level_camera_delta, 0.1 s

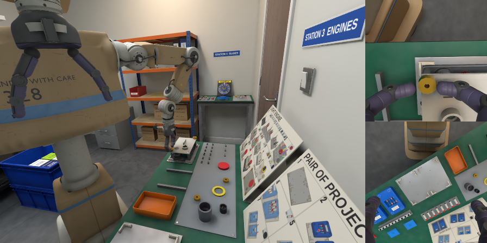R -228 59 319, 0 100 0, 75 0 66, 126, tips 0 -74 146, 0 74 147. L -91 440 783, 0 100 -1, 26 1 97, 26, tips 0 21 130, 0 -21 130. Base. Camera 1287, -2 34 94, 100 7 0

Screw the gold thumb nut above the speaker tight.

R500500500500500500500 L501500501500446500499t500500500i500500500 B500500500
